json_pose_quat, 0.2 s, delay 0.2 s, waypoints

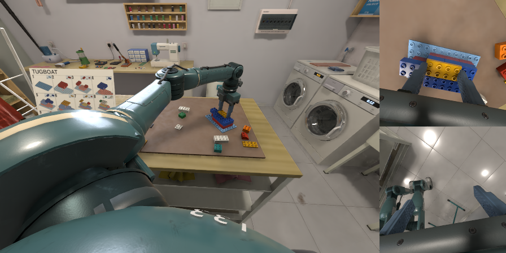R 300 -414 229, 0 0 -100, 0 -100 0, 110. L 616 324 72, 0 1 -100, -29 -96 -1, 57. Base. Head 45 41. Camera 87 59 457, 53 53 -66, 71 -71 0
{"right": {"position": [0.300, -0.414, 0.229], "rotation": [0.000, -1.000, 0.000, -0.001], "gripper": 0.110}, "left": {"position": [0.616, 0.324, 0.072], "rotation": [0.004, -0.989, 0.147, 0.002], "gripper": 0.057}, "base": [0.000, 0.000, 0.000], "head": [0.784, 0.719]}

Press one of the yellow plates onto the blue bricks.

{"right": {"position": [0.301, -0.413, 0.229], "rotation": [0.000, -1.000, 0.000, 0.000]}, "left": {"position": [0.616, 0.324, 0.071], "rotation": [0.003, -0.989, 0.147, 0.005], "gripper": 0.067}, "head": [0.780, 0.719]}
